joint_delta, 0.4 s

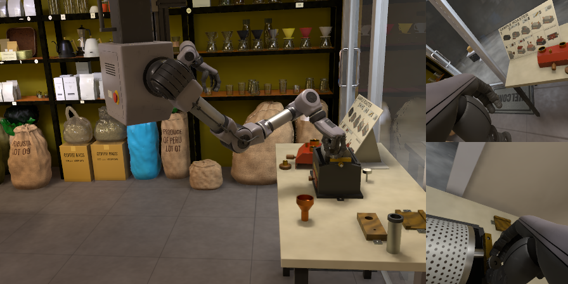R joints 42 -9 66 -42 -93 64, 639 -286 168, 0 0 -100, 39 -92 0, 18, tips 15 27 124, 22 60 125, 5 60 125, -11 40 60, -27 38 55. L joints 28 48 124 49 -104 25, 496 409 345, -1 -1 -100, -100 0 1, 40, tips 15 -19 124, 23 -74 125, 5 -75 126, -13 -75 122, -34 -75 109. Torso joints 478. Base. Camera -442 -1412 662, 44 86 -27, 88 -47 -5

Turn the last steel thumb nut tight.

R541497417478449640485t503525492i499486495m500488495r500501497l500501497 L499502501501501501499t500501500i500500500m500499500r500500500l500500500 B500500500
